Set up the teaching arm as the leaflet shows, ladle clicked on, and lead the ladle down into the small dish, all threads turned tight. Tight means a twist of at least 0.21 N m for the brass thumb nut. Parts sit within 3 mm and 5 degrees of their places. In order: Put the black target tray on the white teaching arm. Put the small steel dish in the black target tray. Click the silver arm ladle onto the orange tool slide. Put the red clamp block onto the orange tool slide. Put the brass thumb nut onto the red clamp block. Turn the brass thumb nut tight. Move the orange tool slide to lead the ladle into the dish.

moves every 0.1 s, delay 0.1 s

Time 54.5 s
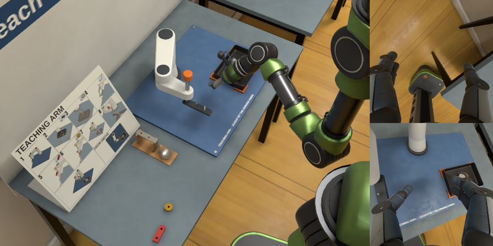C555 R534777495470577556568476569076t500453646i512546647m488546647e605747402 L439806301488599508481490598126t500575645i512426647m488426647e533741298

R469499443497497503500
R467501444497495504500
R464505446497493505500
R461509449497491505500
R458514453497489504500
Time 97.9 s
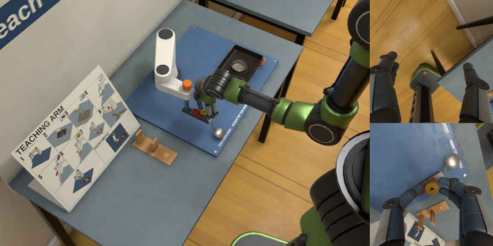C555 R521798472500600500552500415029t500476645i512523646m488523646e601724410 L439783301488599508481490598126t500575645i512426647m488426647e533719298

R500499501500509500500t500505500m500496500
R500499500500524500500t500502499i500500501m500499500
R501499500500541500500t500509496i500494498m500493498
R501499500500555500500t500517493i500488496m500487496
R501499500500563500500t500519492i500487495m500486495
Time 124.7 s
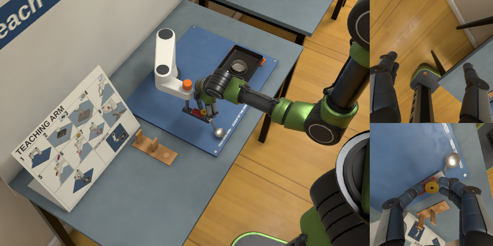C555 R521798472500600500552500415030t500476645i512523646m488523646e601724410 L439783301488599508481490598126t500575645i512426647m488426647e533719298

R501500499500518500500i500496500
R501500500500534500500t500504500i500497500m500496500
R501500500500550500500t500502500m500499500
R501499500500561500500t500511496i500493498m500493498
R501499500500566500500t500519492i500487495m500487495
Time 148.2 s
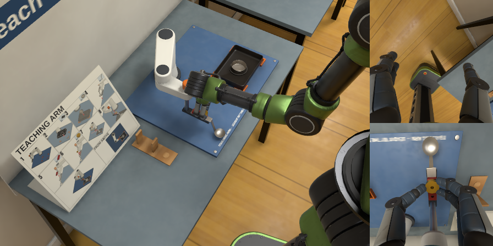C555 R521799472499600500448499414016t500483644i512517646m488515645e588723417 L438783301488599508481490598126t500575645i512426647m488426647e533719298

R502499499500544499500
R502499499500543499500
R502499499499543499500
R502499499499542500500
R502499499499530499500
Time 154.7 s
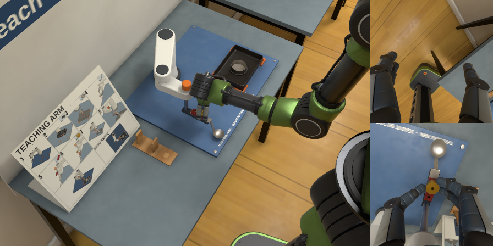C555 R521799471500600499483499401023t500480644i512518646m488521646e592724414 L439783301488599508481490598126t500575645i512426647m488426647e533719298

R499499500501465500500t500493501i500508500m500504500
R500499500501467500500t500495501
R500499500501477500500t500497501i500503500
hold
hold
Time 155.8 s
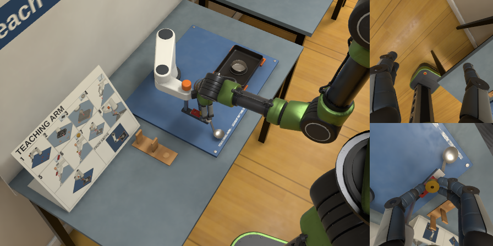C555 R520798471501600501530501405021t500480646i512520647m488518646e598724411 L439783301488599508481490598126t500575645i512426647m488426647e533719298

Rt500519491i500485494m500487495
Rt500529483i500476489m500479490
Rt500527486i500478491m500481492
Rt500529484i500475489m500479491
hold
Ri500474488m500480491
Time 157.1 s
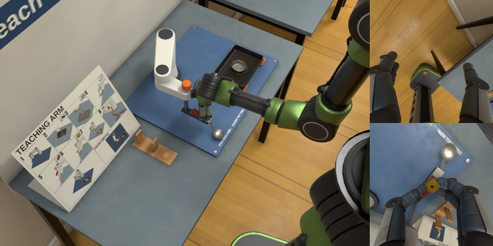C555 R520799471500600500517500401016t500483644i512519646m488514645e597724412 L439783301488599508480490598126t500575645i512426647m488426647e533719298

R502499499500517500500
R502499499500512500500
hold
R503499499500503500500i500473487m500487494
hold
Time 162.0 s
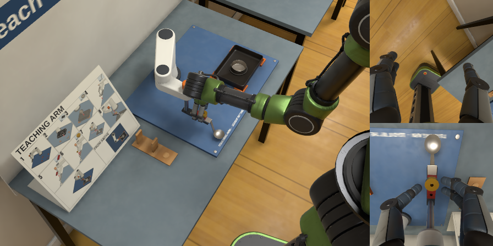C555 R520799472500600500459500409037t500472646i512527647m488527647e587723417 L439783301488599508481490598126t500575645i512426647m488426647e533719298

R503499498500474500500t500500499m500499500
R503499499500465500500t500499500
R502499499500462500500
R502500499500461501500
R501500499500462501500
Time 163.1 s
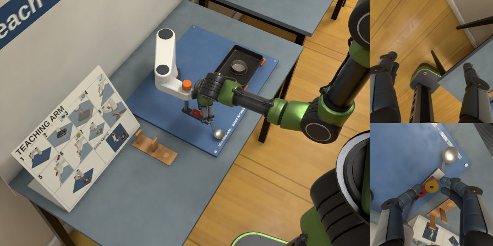C555 R520798471500600500530500404036t500473645i512526647m488526647e598724411 L439783301488599508481490598126t500575645i512426647m488426647e533719298

Rt500504500i500496500m500495500
Rt500512500i500488500m500488500
R502500500t500509497i500493498m500493498
Rt500502500i500497500m500497500
Rt500504499i500497499m500497499
Rt500517494i500487496m500487496
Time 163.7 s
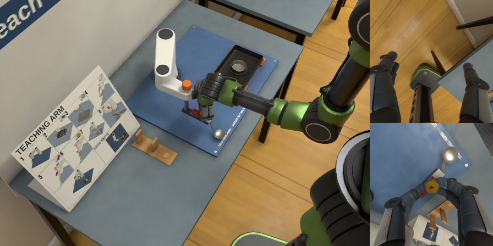C555 R520799471500600500529500404022t500480645i512519646m488518646e598724411 L439783301488599508481490598126t500575645i512426647m488426647e533719298

Rt500529486i500477491m500478491
Rt500533481i500474488m500474488
Rt500531483m500476489
R501499499i500476489
Rt500529484m500477489
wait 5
R501499499500506500500
R502499499500512500500
R502499499500516500500
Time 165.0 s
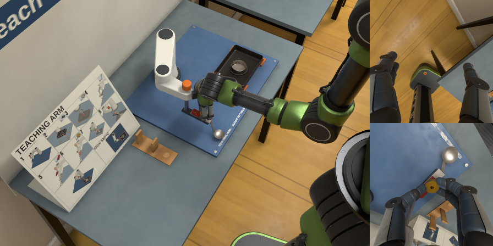C555 R520799471500600500528500404016t500482644i512517646m488515646e598724411 L439783301488599508481490598126t500575645i512426647m488426647e533719298

R502499499500517500500
R502499499501518500500
R502499499501518500500
R502499499500513500500
hold
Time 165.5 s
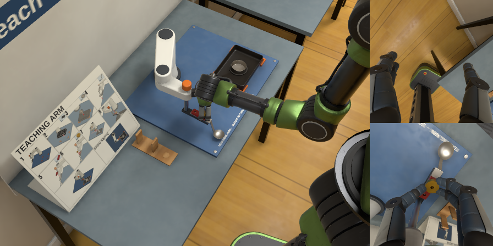C555 R520799471500600500504500400016t500482644i512517646m488515645e595724412 L438783301488599508481490598126t500575645i512426647m488426647e533719298

R502499499500503500500
hold
hold
R501499500500500500500
hold
hold
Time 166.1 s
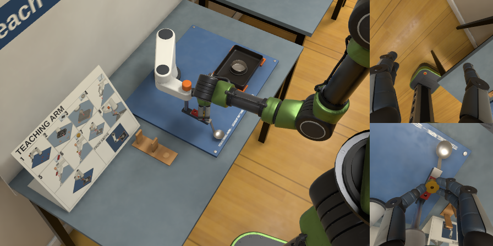C555 R520799471500600500500500400016t500483644i512517646m488515645e595724413 L439783301488599508481490598126t500575645i512426647m488426647e533719298

hold
R501499500500500500500
hold
hold
hold
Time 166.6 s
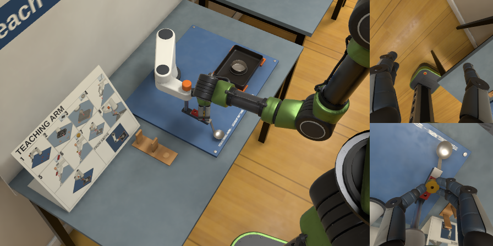C555 R520799471500600499501499400016t500483644i512517646m488515645e595724413 L439783301488599508481490598126t500575645i512426647m488426647e533719298

Rt500528485m500478490
Rt500514494i500488496m500489496
Rt500499500i500500501m500500501
Rt500499500i500501500m500501500
Rt500498500i500502500m500502500
Rt500497500i500503499m500503499
Rt500495500i500505499m500507500
R501500500t500494501i500506500m500508500
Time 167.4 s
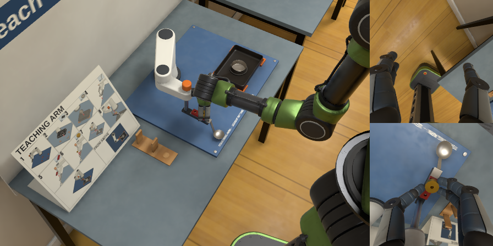C555 R520799471500600500500500400023t500479644i512520647m488518646e595724413 L439783301488599508481490598126t500575645i512426647m488426647e533719298

Rt500497501i500504501
Rm500502501
hold
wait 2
R501488500500502500500t500495500i500504500m500505500
R502477499501504501500t500491500i500508500m500509500
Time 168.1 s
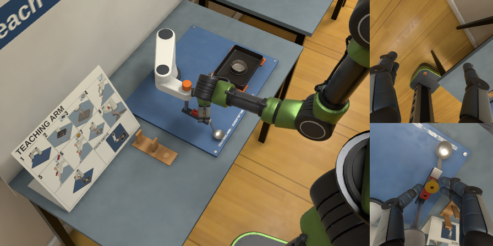C555 R520799471500600500500500400034t500474645i512526647m488525647e595724413 L439783301488599508481490598126t500575645i512426647m488426647e533719298

R500470499504511505500
R498471498507518510500t500495500
R495472498509524513500
R494473498510527514500
R492472498511529515500
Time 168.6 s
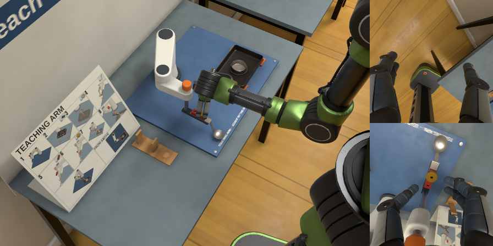C555 R519788470491599507481505402051t500465646i512533647m488533647e598724411 L439783301488599508481490598126t500575645i512426647m488426647e533719298

R492471497512529515500
R491469497512529515500
R490468497512528515500
R489469497512528516500
R489471498512528516500
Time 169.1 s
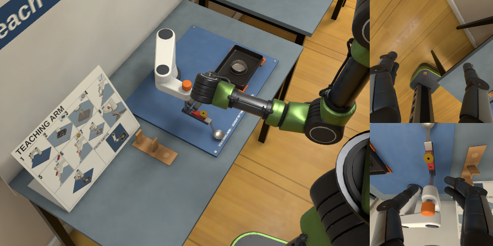C555 R515775470477592531440512421051t500465646i512533647m488534647e599724410 L439783301488599508481490598126t500575645i512426647m488426647e533719298

R490474499512528516500
R491477500511527516500
R493480501511526514500
R494485502510523512500
R495492505508517509500
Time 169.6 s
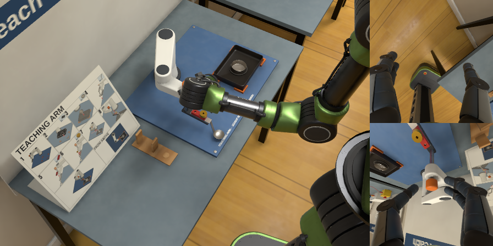C555 R510764470475578557411505454051t500465646i512533647m488534647e593724411 L439783301488599508481490598126t500575645i512426647m488426647e533719298

R497500507505511505500
R499502506
hold
hold
hold
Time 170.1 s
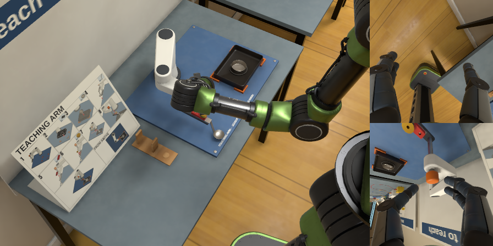C555 R508762472479572567405500470051t500465646i512533647m488534647e588723412 L439783301488599508481490598126t500575645i512426647m488426647e533719298

hold
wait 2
R499505506
R497511511500499501500
R496516516
R495517517499498501500
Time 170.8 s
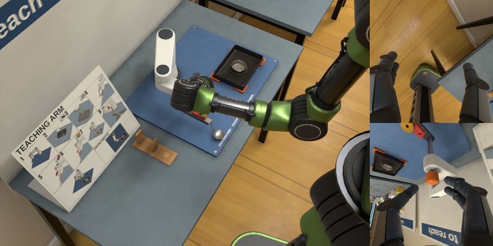C555 R508764474479572566405500469051t500465646i512533647m488534647e587723412 L439783301488599508481490598126t500575645i512426647m488426647e533719298

R496516515
R497512512
R499507507
hold
hold
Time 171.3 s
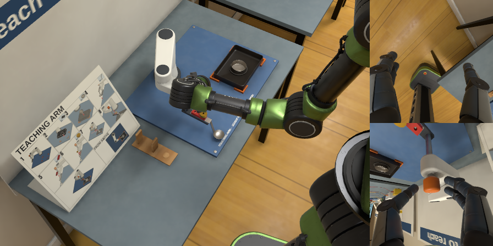C555 R506770480477572565405499468051t500465646i512533647m488534647e585723414 L439783301488599508481490598126t500575645i512426647m488426647e533719298

hold
Rt500504500i500495500m500495500
Rt500512500i500487500m500487500
Rt500512500i500487500
Rt500512500i500488500m500488500
Rt500508498i500493498m500493498
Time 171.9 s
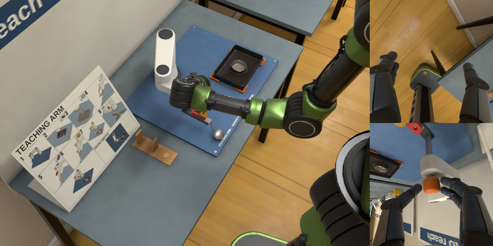C555 R506770480477572565405499468032t500475646i512524647m488524647e585723414 L439783301488599508481490598126t500575645i512426647m488426647e533719298

Rt500518492i500484493m500486494
R501500500t500529485i500476489m500478490
Rt500527486m500479491
Rt500529485i500474489m500477490
Rt500530485i500473489
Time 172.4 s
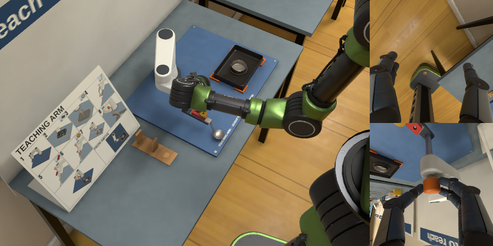C555 R506770480477572565405499468025t500479644i512522646m488520646e585723414 L439783301488599508481490598126t500575645i512426647m488426647e533719298

hold
Rt500530484
hold
R503497500501498500500
R509494503501495500500
R516490507501490500500
R523484513500485500500
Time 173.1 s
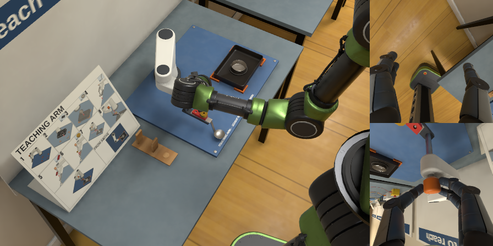C555 R506770480475572564407499464024t500480644i512522646m488520646e586723414 L438783301488599508480490598126t500575645i512426647m488426647e533719298

R528481518500481500500
R530480522501479500500
R530482524502478500500t500528486i500471488m500476490
R528484526502477500500
R526486527502477500500
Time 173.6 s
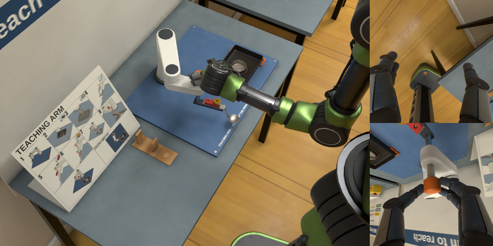C555 R518764487457573554421499439024t500480643i512523647m488520646e603724408 L439783301488599508480490598126t500575645i512426647m488426647e533719298

R524489529502477501500
R523492529502477501500
R522494530502478501500
R520495531502478501500
R518496532502478501500
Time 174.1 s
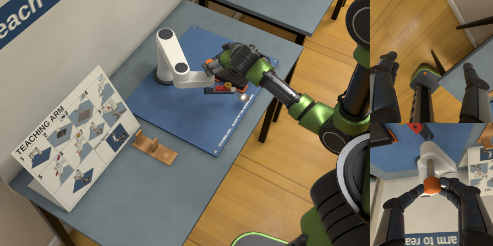C555 R527761498441573536446498416024t500480643i512523647m488520646e610724401 L439783301488599508481490598126t500575645i512426647m488426647e533719298

R516496533502477500500
R514496534502478500500
R513496535502478501500
R511497535502478501500
R509498534502478501500
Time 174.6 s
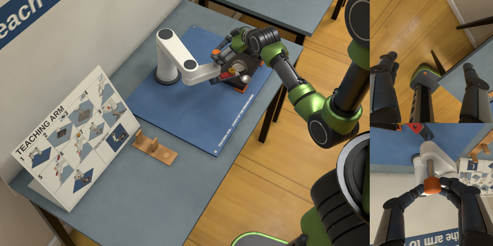C555 R532761511433572514478498403024t500480643i512523647m488520646e603724406 L439783301488599508481490598126t500575645i512426647m488426647e533718298

R507502532502479501500
R505505528502481501500
R503507522501486501500
R501508516501490500500
hold
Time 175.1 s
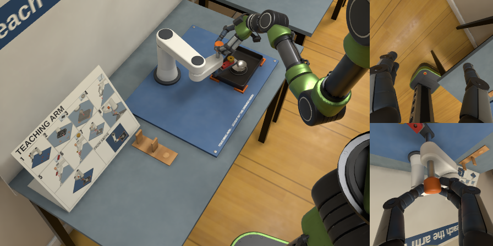C555 R535763521430572495506499400024t500480643i512523646m488520646e598723423 L439783301488599508481490598126t500575645i512426647m488426647e533718298

R500503505
hold
hold
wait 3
R499506502
R499512503
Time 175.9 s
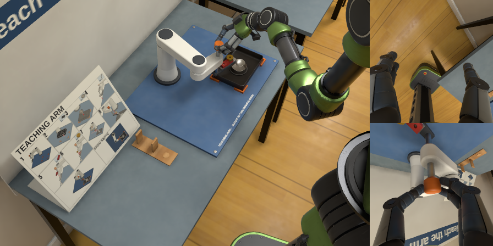C555 R535764523431572493509499400024t500480643i512523646m488520646e597723426 L439783301488599508481490598126t500575645i512426647m488426647e533718298

R498518503
R498519503t500527487i500471487m500475489
R499517502
R499513502
R499508501
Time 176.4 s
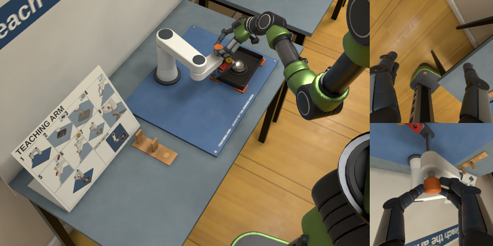C555 R534769523431572493509499400024t500480643i512523646m488520646e597723427 L439783301488599508481490598126t500575645i512426647m488426647e532718298

hold
hold
R500501501t500521491i500478492m500481492
R500499501t500507498i500492498m500493498
Rt500499500i500501500m500501500
Rt500498500i500502500m500502500
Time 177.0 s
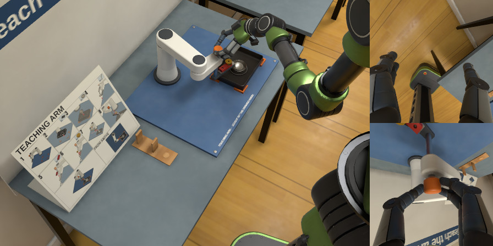C555 R534771524431572493509499400025t500480644i512523646m488520646e597723427 L439783301488599508481490598126t500575645i512426647m488426647e533718298

Rt500497500i500502500m500502500
R501498500t500496500i500503500m500503500
R508492500t500488501i500511500m500514500
R516483500t500488501i500513500m500513500
R527473501t500490501i500507500m500509500
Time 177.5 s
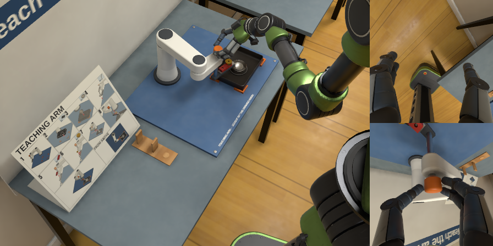C555 R535770524431572494509500400038t500473644i512530646m488527647e597723427 L439783301488599508481490598126t500575645i512426647m488426647e533719298

R534466502i500501500
R537463502
R535464502
R529471502
R521478502
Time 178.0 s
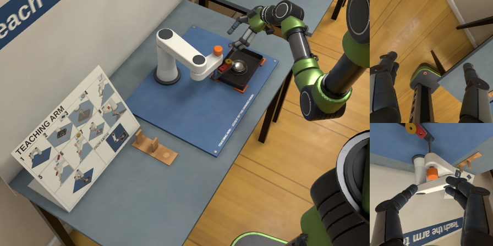C555 R548756525431572494508500400055t500464645i512536646m488536646e599723425 L439783301488599508481490598126t500575645i512426647m488426647e533719298

R512487501
hold
hold
hold
hold
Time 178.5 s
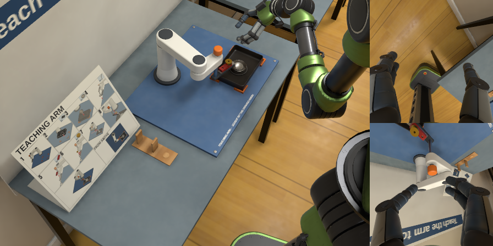C555 R553751526431572494509500400055t500463645i512536646m488536646e600723426 L439783301488599508481490598126t500575645i512426647m488426647e533719298

hold
hold
hold
hold
hold
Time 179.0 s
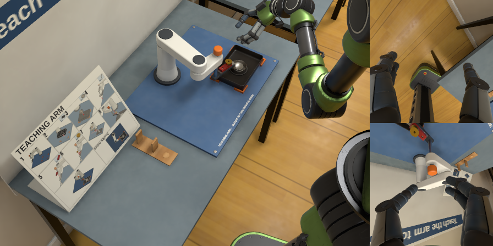C555 R553751526431572494509500400055t500463645i512536646m488536646e600723426 L439783301488599508481490598126t500575645i512426647m488426647e533719298

hold
hold
hold
hold
hold
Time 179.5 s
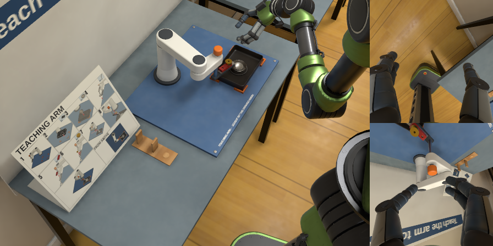C555 R553751526431572494509500400055t500463645i512536646m488536646e600723426 L439783301488599508481490598126t500575645i512426647m488426647e533719298

done
